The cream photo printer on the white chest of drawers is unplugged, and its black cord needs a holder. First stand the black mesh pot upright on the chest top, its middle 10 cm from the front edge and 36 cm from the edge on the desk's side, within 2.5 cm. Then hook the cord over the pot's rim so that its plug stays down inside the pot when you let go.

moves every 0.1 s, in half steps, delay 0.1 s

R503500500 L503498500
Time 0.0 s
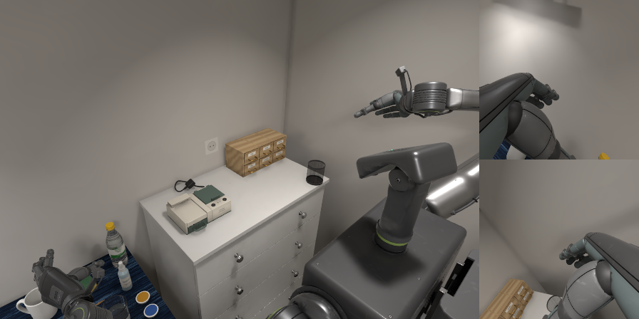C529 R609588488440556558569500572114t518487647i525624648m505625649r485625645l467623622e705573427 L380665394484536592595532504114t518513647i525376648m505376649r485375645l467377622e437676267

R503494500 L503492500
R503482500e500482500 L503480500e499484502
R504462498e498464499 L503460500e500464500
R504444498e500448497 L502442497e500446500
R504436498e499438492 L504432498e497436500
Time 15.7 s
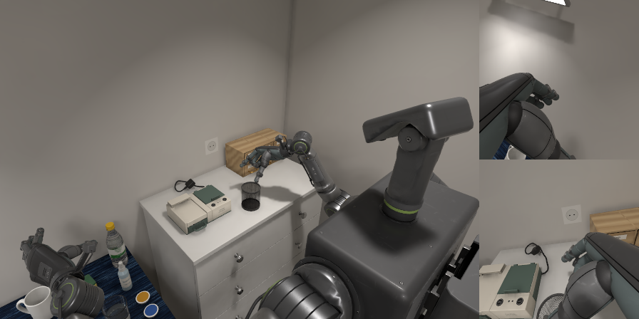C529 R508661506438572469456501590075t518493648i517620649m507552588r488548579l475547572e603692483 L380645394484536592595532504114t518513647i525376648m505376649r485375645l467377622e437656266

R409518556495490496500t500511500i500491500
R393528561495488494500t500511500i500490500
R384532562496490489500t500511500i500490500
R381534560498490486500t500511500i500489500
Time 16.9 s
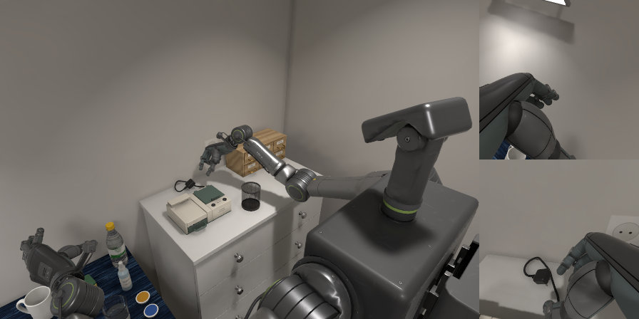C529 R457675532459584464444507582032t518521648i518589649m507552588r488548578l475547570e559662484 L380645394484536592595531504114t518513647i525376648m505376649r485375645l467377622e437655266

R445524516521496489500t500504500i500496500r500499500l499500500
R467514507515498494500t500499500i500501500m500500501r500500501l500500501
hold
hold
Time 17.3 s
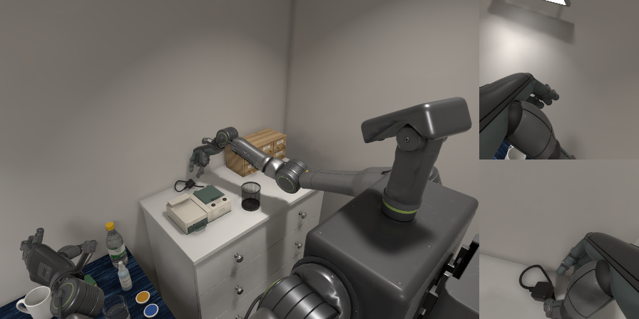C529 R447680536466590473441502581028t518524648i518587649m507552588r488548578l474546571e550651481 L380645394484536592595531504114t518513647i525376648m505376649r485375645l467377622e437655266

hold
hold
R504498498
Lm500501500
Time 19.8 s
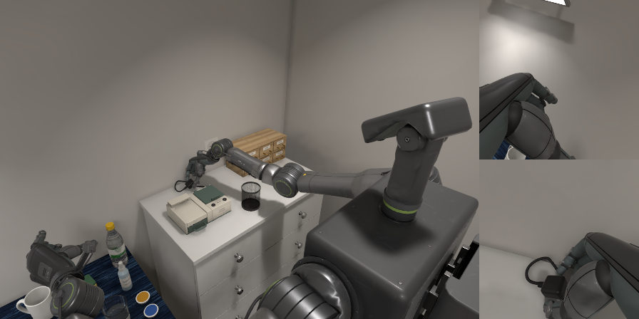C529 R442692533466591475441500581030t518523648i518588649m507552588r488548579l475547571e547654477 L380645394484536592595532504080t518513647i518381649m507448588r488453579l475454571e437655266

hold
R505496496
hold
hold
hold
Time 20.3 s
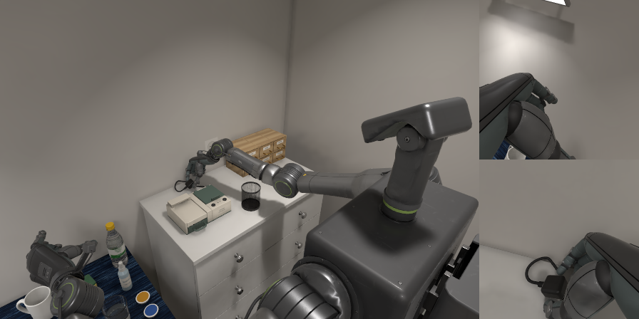C529 R442691533466591475441500581030t518523648i518588649m507552588r488548579l475547571e547654477 L380645394484536592595531504080t518513647i518381649m507448588r488453579l475454571e437655266

R506496499
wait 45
Lt500496501i500499500
Rt500504500i500497500 Lt500493501i500502500
Rt500507500i500493500 Lt500490501i500506500
Rt500510500i500490500 Lt500490500i500509500
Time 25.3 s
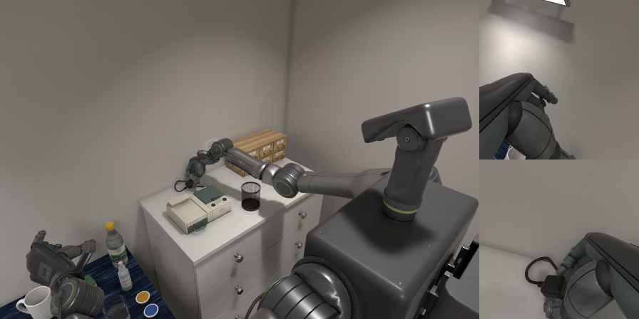C529 R442691533466591475441500581027t518524648i518587649m507552588r488548579l475547571e547654477 L380645394484536592595531504074t518507648i518383650m507448588r488453579l475454571e437655266

Rt500511500i500489500 Lt500490500i500509500
Rt500503499i500497499r500500499l500500499 Lt500490500i500510500
R504498498t501512497i502488497m500500497r500500497l500500497 Lt500489500i500510500
Rt502521493i503479492m500500496r500500496l501500497 Lt500489500i500510500
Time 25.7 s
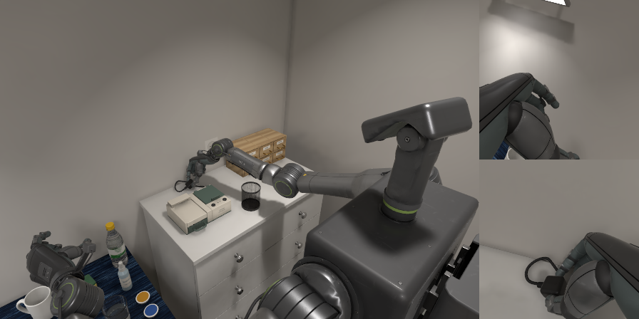C529 R442691533466591475441500581018t518530648i518581649m507552588r488548578l474547571e547654477 L380645394484536592595532504055t518495648i518395650m507448588r488453579l475454571e437655266

Rt502524493i503476492l501501497 Lt500489500i500510500
Rt502525493i503475492m500500496r500500497l501501497 Lt500490500i500510500
Rm500500496r500500497l501501497 Lt500490500i500510500
Rt502526492m500500496r500500497l501501497 Lt500491500i500511500
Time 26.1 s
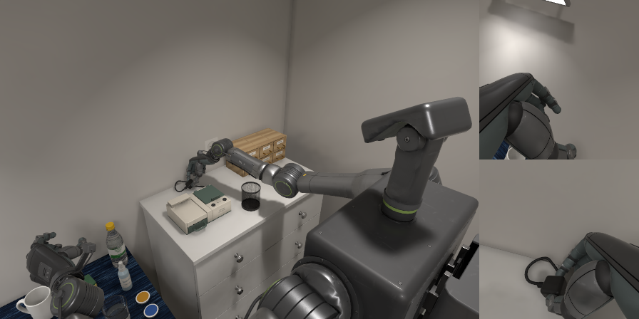C529 R442691533466591475441500581016t518532648i518579649m508552583r488548574l475547567e547654477 L380645394484536592595531504035t518481648i518408650m507448588r488453579l475454571e437655266

Rm500500496r500501497l500501497 Lt500490500i500506500
Rm500500496r500501497 Lt500491500i500507500
Rr500501497l500500497 Lt500499500i500506499
Rm500501497r500501497l500501497 Lt501491498i501516497m500500498r500499497l500500498
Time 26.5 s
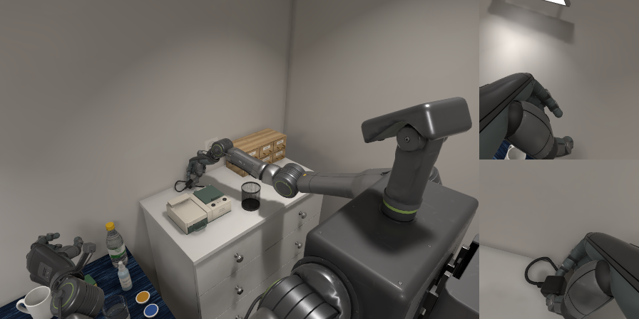C529 R442691533466591475441500581016t518532647i518580649m508552578r488549570l475549563e547654477 L380645394484536592595531504019t518470648i519417650m507449588r488453579l475454571e437655266

Lt500499500i499502500m500500501r500500499l500500501
L511496506497502500500t500493499i500505499m500499500r500500499l501500500
Rm500501499r499502499 L523492520494506501500t499502501i499494501m500500501r500500501l500500501
L540490543490514500500
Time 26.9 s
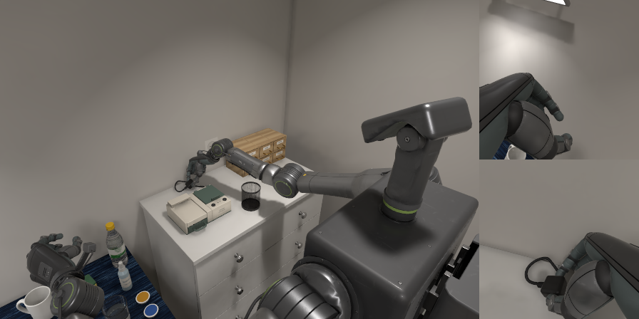C529 R442691533466591475441500581017t518532647i518580649m508553575r489549568l474550561e547654477 L381645395485536592595531503011t518466648i519425649m507448588r488452578l475454571e437655266

L559488568486520499500m500500501
L575490586484528498500t500501500
L589490598482532497500
L593494602482534494500
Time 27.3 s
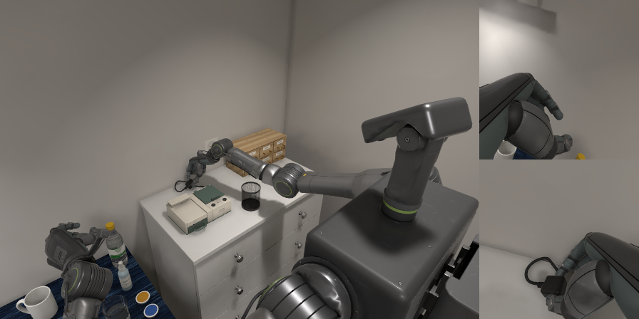C529 R442691533466591475441500581017t518532647i518580649m508554575r488551567l474550561e547654477 L390645406495543590595531491016t518468648i518421649m507448589r488452578l474454571e435661275

L595496603482536494500
R504488498 L594498605483538492500
R504476498499500502500 L594498605483538492500
R510452497496500505500 L591496608486540492500
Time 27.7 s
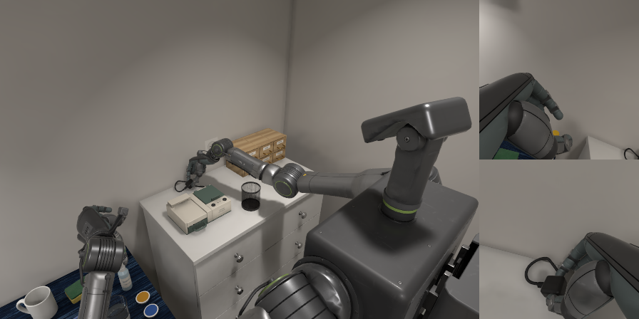C529 R442691533466591475441500581017t518532647i518580649m508554575r488551567l474550561e547654477 L405645423514551585592525469016t518468648i518421649m507448589r488452578l474454571e432671295

R519432495493500510500 L591496608486540492500
R535412491491500515500 L590492609486540492500
R549400485487502520500 L587492610488538493500
R567400481485504523500 L584490607488538493500
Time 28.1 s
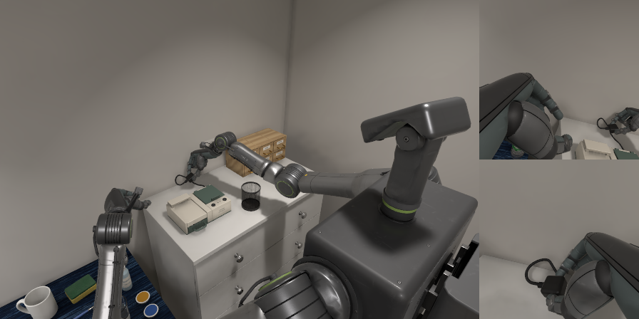C529 R444680532461588472442500581017t518532647i518580649m508554575r488551567l474550561e549655479 L420645440535556575584517448016t518468648i518421649m507448589r488452578l474454571e432679320

R582408475483506525500 L581490605489536494500
R594424469483508525500 L579488601489536494500
R605444465485512526500 L577488600491536495500
R613460461485516526500 L577486597491536495500
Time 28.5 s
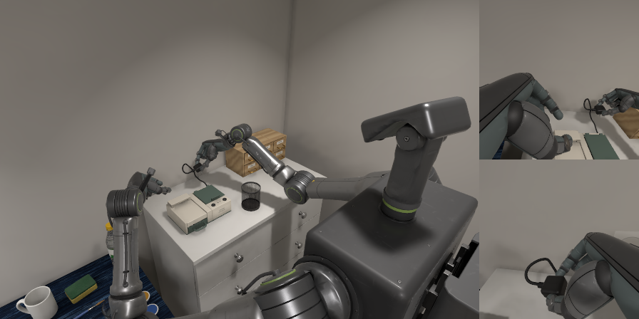C529 R456666528448579467446499584017t517532647i518580649m508554575r488551567l474550561e560665482 L434644457551559562572511431016t518468648i518421649m507448589r488452578l474454571e436680346

R623474458485518529500 L580486602491538495500
R631482454484520531500 L585484606492540497500
R635486452484520531500 L590486609491542498500
R636488451483522532500 L592486611493542500500
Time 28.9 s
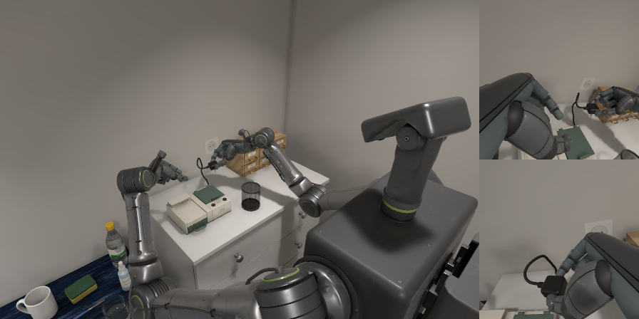C529 R475661522432567469456497590017t517532647i518580649m508554575r488551567l474550561e576681481 L447642473565560546555505416016t518468648i518421649m507448589r488452578l474454571e443676368

R636486451484522531500 L594488610493542500500
R633486451484522531500 L596490609496542499500
R624486454485520529500 L595494603496540499500
R610488458488516526500 L590498597497538500500
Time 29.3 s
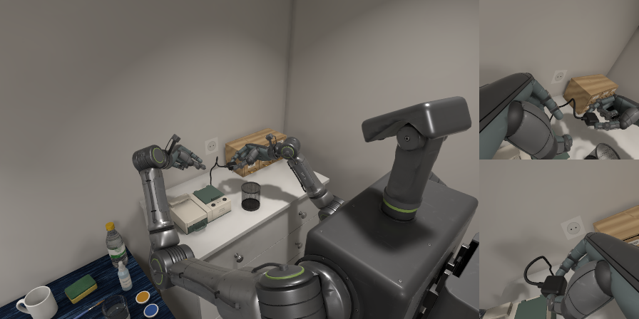C529 R496658515418551474469498595017t517532647i518580649m508554575r488551567l474550561e596695478 L463641491575561526532501405016t518468648i518421649m507448589r488452578l474454571e452667389

R586490467491512521500 L576500578499532502500
R562492475493510515500 L558502559499524502500
R536494482 L533502533
L513500513
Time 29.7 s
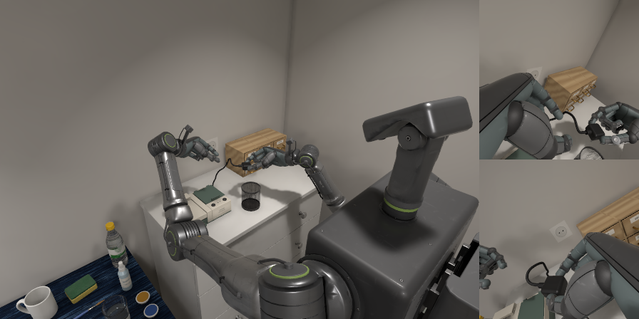C529 R510656510411540479477500597017t517532647i518580649m508554575r488551567l474550561e614702474 L476641504578562510513499401016t518468648i518421649m507448589r488452578l474454571e461655405

R506496492499500502500 L502498501
R501498496
hold
hold
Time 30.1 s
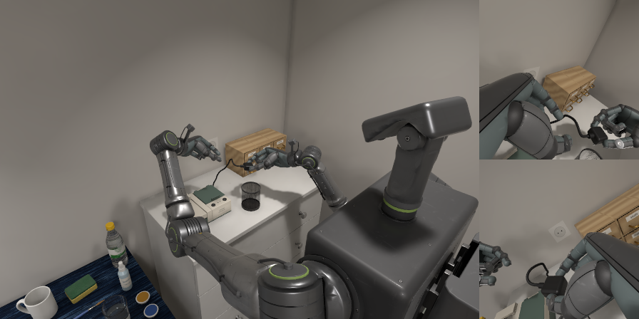C529 R511656510410539479477501597017t517532647i518580649m508554575r488551567l474550561e615702474 L476641505578562510513499401016t518468648i518421649m507448589r488452578l474454571e462655405

Rt504524493r500500499
hold
R498496496 L499496492
R496496495
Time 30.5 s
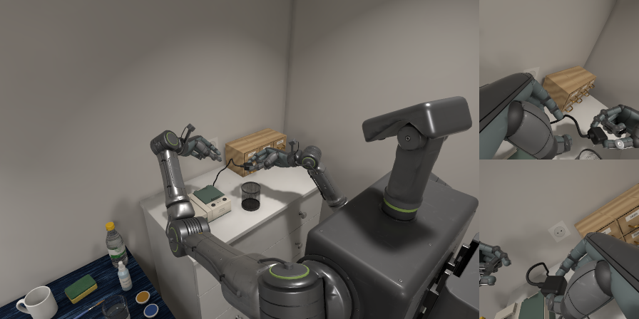C529 R511656510410539479477501597017t519532648i518580649m508554575r488551567l474550560e615702474 L476641505578562510513500401016t518468648i518421649m507448589r488452578l474454571e462655405

hold
hold
hold
hold
R502500497497494500500t502525493 L504498495506504502500t500498500i499502500
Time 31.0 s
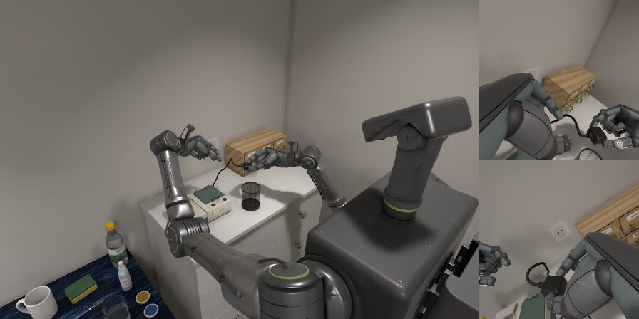C529 R510656510410539479477501597017t519532648i518580649m508554575r488551567l474550560e615703474 L476641504578562510514500401016t518468648i518421649m507448589r488452578l474454571e461655405

R501502498494490501500 L505500494513508503500t500494499i500504499m500500499
R503504500489482501500 L509502492522514504500t500498500i500501500
R504506501486478502500 L512502491528518506500t500496499i500504499
R504506501483476502500 L513504490532522507500t501492498i501509498m500500497r500500497l501499497
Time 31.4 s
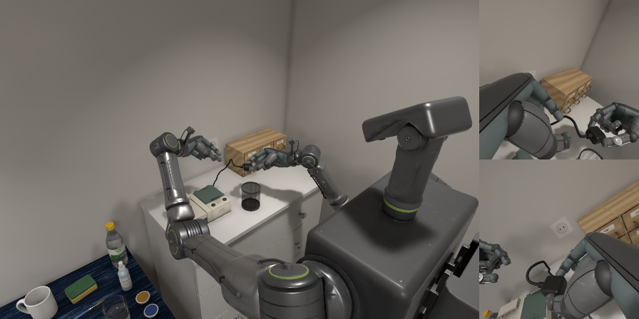C529 R510657509412538472471504596017t518532648i518580649m508554575r488551567l474550560e617701476 L477641504578562511509507401011t518465648i518423649m507448588r488452578l474454571e462656405

R503506502483476502500 L513504490537524508500t500501500i499500500m500500501r500500501l501500500
R503506502483476502500 L514506488540526508500r500500501
R503506502483474502500 L514506488540526508500
R504506501483474502500 L514506488540526508500i500498501
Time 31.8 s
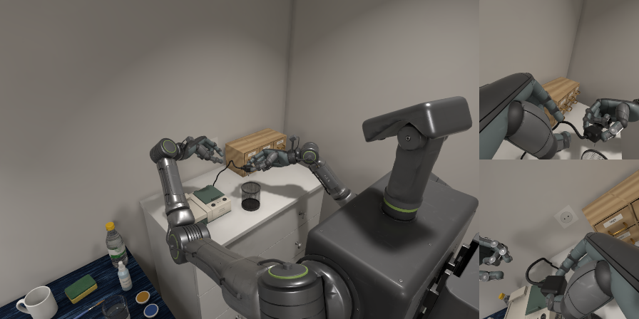C529 R511659509416533457458513590017t518532648i518580649m508554575r488551567l474550560e623697480 L479643503576563514494527404010t518464647i518424649m507448588r488452579l475454571e462659403

R503506502484474501500 L514506488540526508500
R502506501484476501500 L514504488540526508500
R502506501484476501500t501524492 L514504488540526508500
R501506498486478502500 L514504488540526508500
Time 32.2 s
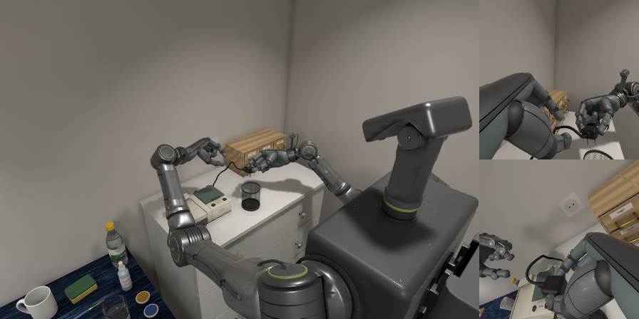C529 R511660509424528442446521581017t519532648i518580649m508554575r488551567l474550560e625694484 L481644502575564516479547414012t518465648i518423650m507448589r488452579l475454571e463661403

R501504498489482501500 L514506488538526509500
R501502498492488501500 L514506488540526510500
L514506488540526510500
L514504488540526508500
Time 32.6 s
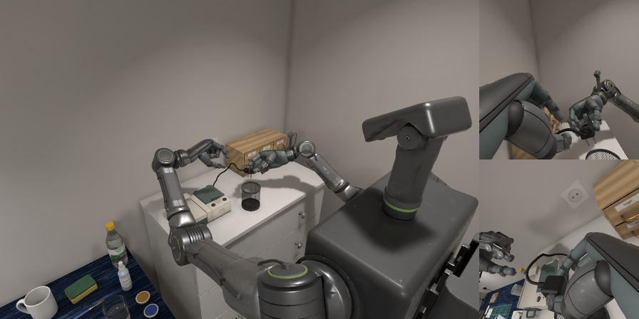C529 R512661510429523433438526574017t518532648i518580649m508554575r488551567l474550560e625692486 L484645501574564520464563431012t518465648i518423650m507448589r488452579l475454571e463661403

L515506487540526508500
L519508489538526506500
L523512493537524508500
L531520499532522507500
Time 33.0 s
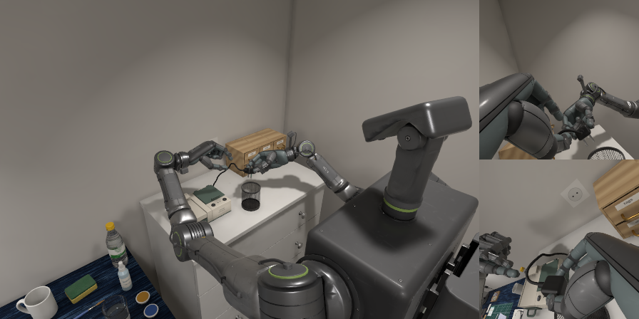C529 R512661510430523433438526574017t518532648i518580649m508554575r488551567l474550560e625692486 L486647500575562523453574452012t518465648i518423650m507448589r488452579l475454571e464659405

L538526504528518506500
L539530505522516507500
L536526505516512505500
L526518502510508503500
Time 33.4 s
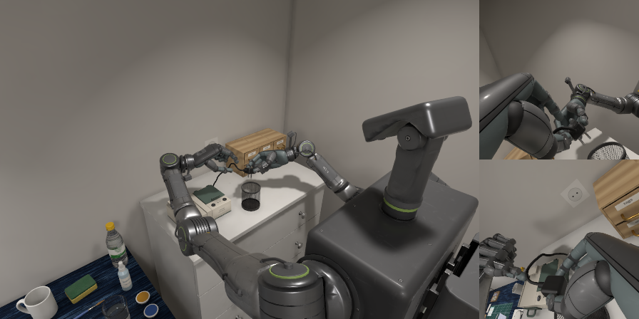C529 R512661510430523433438526574017t518532648i518580649m508554575r488551567l474550560e625692486 L492651501575561525446578470012t518465648i518423650m507448589r488452579l475454571e468657408

hold
hold
hold
hold
hold
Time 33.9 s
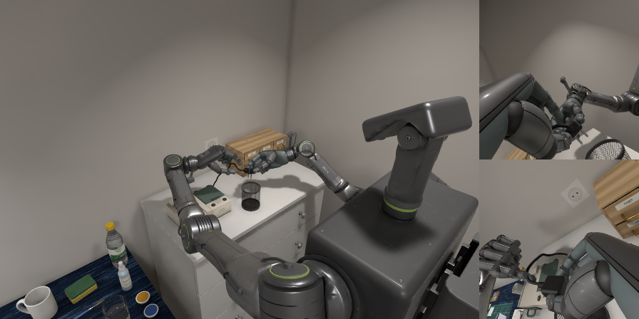C529 R512661509430523433438526574017t518532648i518580649m508554575r488551567l474550560e625692486 L494653502575561525444579474012t518465648i518423650m507448589r488452579l475454571e470657410

hold
hold
L502496494
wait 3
Lt500499501i500503500
Lt500496501i500506500
Lt500495500i500507500
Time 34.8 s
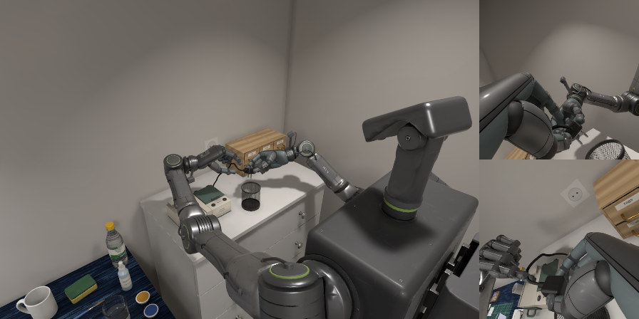C529 R512661510430523433438526574017t518532648i518580649m508554575r488551567l474550560e625692486 L494653502575561525444579474011t518465648i518424650m507448589r488452579l475454571e470657410

Lt500494500i500507500
Lt500494500i501507500
Lt500495500i501507500
Lt500494500i501507500
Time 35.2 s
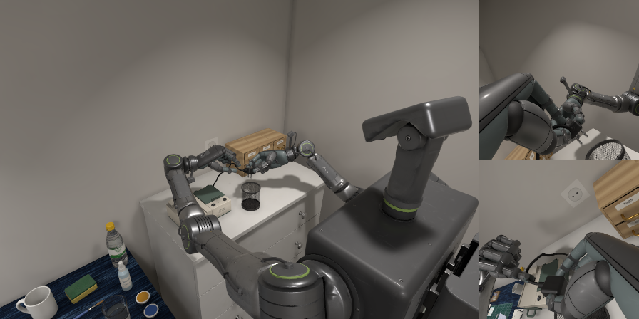C529 R512661510430523433438526574017t518532648i518580649m508554575r488551567l474550560e625692486 L494653502575561525444579474000t518458648i519433650m507448589r488452579l475454571e470657410

Lt500494500i501507499
Lt500493499i501508498
Lt500496499i501505499
Lt501486495i503515495m500500498r500500498l500500499
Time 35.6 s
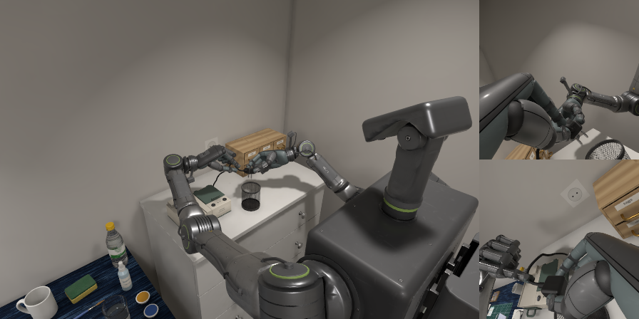C529 R512661510430523433438526574017t517532647i518580649m508554575r488551567l474550560e625691486 L494653502575561525444579474000t518456649i519435650m507448589r488452579l475454571e470657410

Lt502476491i504524490m500500496r500500496l500500497
Lt502468487i505531486l501500497
Lm500500496r500500496l501499497
Lm500500496r500500497l501499497
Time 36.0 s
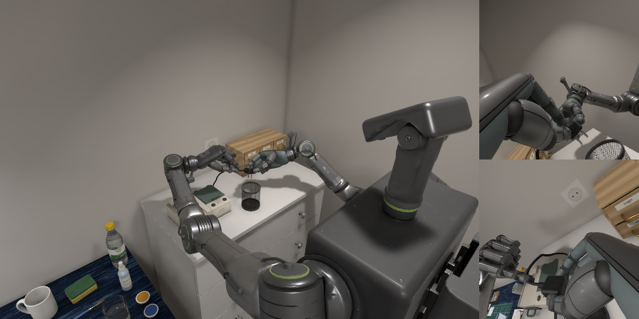C529 R512661510430523433438526574017t517532647i518580649m508554575r488551567l474550560e625691486 L494653502575561525444579474000t519456649i521437650m507448585r488452575l475454568e470657410

Lm500500496r500500497
Lm500500496r500500497l500500497
Lm500500496r500499497
Lr500499497l500499497
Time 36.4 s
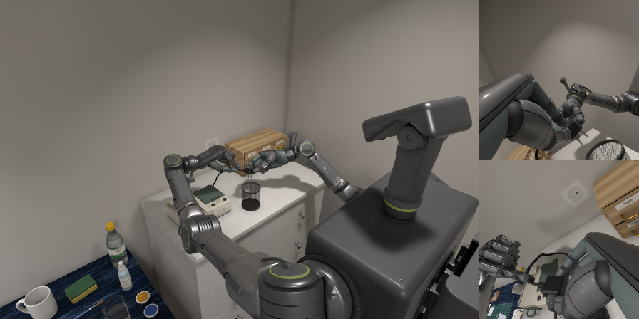C529 R512661510430523433438526574017t517532647i518580649m508554575r488551567l474550560e625691486 L494653502575561525444579474000t519456649i520437650m507448580r489452571l475453564e470657410

Rt501512497i502487497 Lm500500497r500499497
R502496497t501500500i500499500 Lm500499497l500499498
R503496500t500499500i500501500 Lr499499498l500499498
R504496501 Lm500499498r499498499
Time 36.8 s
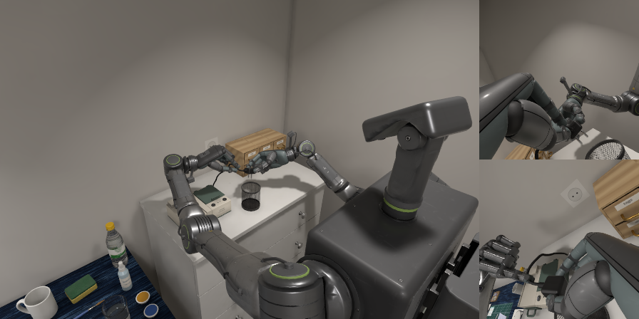C529 R512661510430523433438526574019t518531648i517581649m508554575r488551567l474550560e625691486 L494653502575561525444579474000t519456649i520437650m507447576r489451568l475452562e470657410

R509494505t499500500i501500500 Lr499498499l500499499
R515492509t499499500
R527490521506502499500t499495500i500504500m500500501r500500501 Lr500499499
R542488534511504499500t500489500i500508500m500499506r500497503l500499502
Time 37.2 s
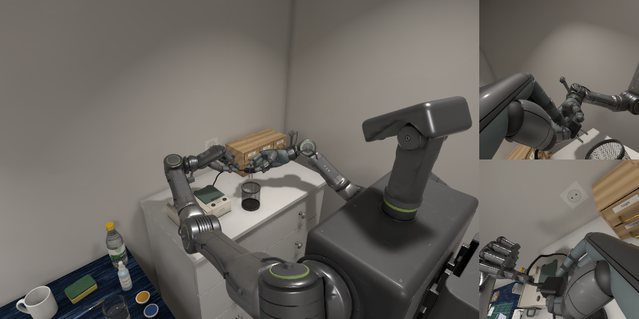C529 R514660511430523433438526574021t517530648i518583649m508554575r488551567l474550560e627691487 L494653502575561525444579474000t519456649i520437650m507447574r488449567l474450560e470657410

R551488542520508497500t501488500i500512499m500498509r500498507l501498507
R551492542528510496500t501488500i500511500m500498509r500499505l500498505
R543494533529512495500t501491500i500509500m500500507r500500503l501497504
R532496524525510497500t500494500m500500505r500500502l501498503
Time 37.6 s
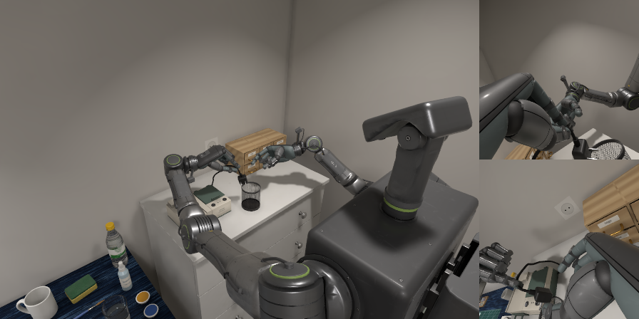C529 R521659518427532439441518579040t518516648i518596649m508551584r488549573l474547566e635686490 L494653502575561525444579474000t519456649i520437650m507447574r488449567l474450560e470657410

R520496513517506498500r500500502l501499503
R511498506510504500500r500500502
Rr500500502l500500502
Rr500500502l500500502
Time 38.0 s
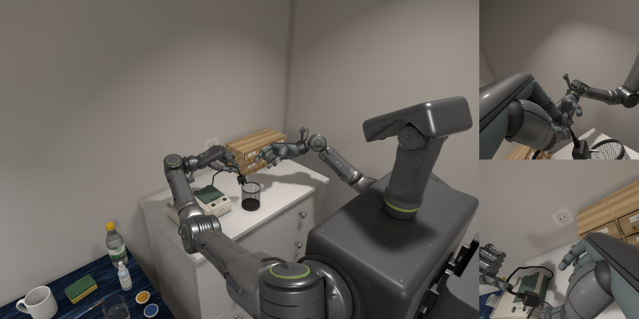C529 R525660521426538445445511583046t518512648i518599649m508552588r488549575l475546569e640684491 L494653502575561525444579474000t519456649i520437650m507447574r488449567l474450560e470657410

Rr500500502
Rr500500502l500501501
hold
Rt500497501i501504501m500500505r500499502
Rt500490501i503512501m499504524r500497514l501499505
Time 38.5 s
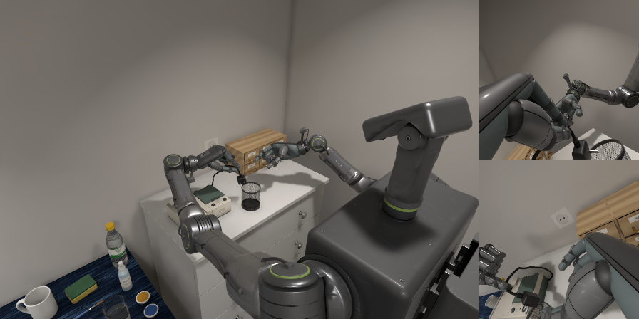C529 R525660521425538445445511583046t518512648i518599649m508552588r488548578l474546571e641684491 L494653502575561525444579474000t519456649i520437650m507447574r488449567l474450560e470657410

Rt500482501i505515501m497529550r498508544l501500530
Rt500480499i506519499m497556552r496548563l497527554
Rt500485498i504513498m499566534r495579549l491568547
Rm500539512l491574520
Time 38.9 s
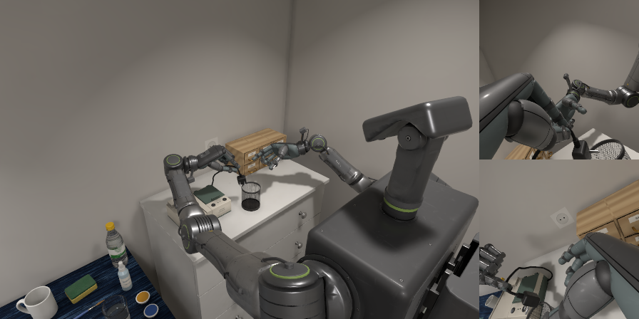C529 R525660521425538445445511583085t518494649i523616650m504577638r486557624l475547604e641684491 L494653502575561525444579474000t519456649i520437650m507447574r488449567l474450560e470657410

Rm500522501r501533501l495548497
Rr502509498l499518493
Rm500506499
Rt500503501m500501499
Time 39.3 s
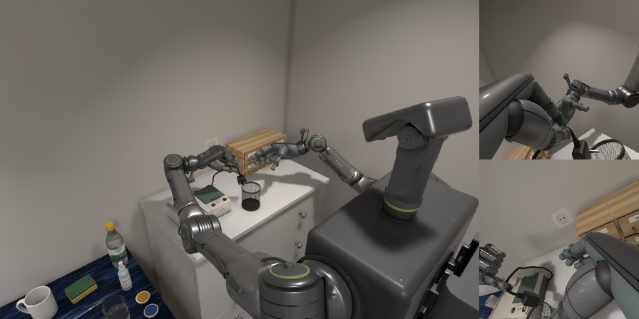C529 R525660521425538445445511583114t518487647i525624648m504623650r485623646l466620624e641684491 L494653502575561525444579474000t519456649i520437650m507447574r488449567l474450560e470657410

R500504490501500498500t500508501i500496501m500496500r500497500l500498501 L506494495500500503500
R499516482504502498500t500509501i500495501m500495500r500493500l501495503 L512490494498500506500
R500536464508504499500i500495500m500495500r500496500l501494503 L519486495495500509500
R502558448514506498500i500496500m500495500r500496500 L522486494493502512500
